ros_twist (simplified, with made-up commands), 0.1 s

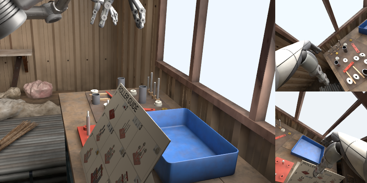R 606 -328 470, 0 -1 -100, 100 0 0, 104, tips 9 -10 133, 25 112 135, 7 113 135, -11 113 131. L 605 303 408, 0 -1 -100, -100 0 0, 104, tips 9 10 133, 25 -112 135, 6 -113 135, -11 -113 131. Base. Camera 475 -1243 569, 20 92 -33, 98 -20 4

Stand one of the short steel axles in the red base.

right_twist: {linear: {x: 0.003, y: -0.010, z: -0.004}, angular: {x: 0.00, y: 0.00, z: 0.00}}
right_gripper: {position: 0.104}
right_thumb: {thumb_x: 0.000, thumb_y: 0.000, thumb_z: 0.000}
right_index: {index_x: 0.000, index_y: 0.000, index_z: 0.000}
right_middle: {middle_x: 0.000, middle_y: 0.000, middle_z: 0.000}
right_ring: {ring_x: 0.000, ring_y: 0.000, ring_z: 0.000}
left_twist: {linear: {x: 0.002, y: -0.010, z: 0.001}, angular: {x: 0.00, y: 0.00, z: 0.00}}
left_gripper: {position: 0.104}
left_thumb: {thumb_x: 0.000, thumb_y: 0.000, thumb_z: 0.000}
left_index: {index_x: 0.000, index_y: 0.000, index_z: 0.000}
left_middle: {middle_x: 0.000, middle_y: 0.000, middle_z: 0.000}
left_ring: {ring_x: 0.000, ring_y: 0.000, ring_z: 0.000}
cmd_vel: {linear: {x: 0.009, y: -0.072}, angular: {z: -0.48}}
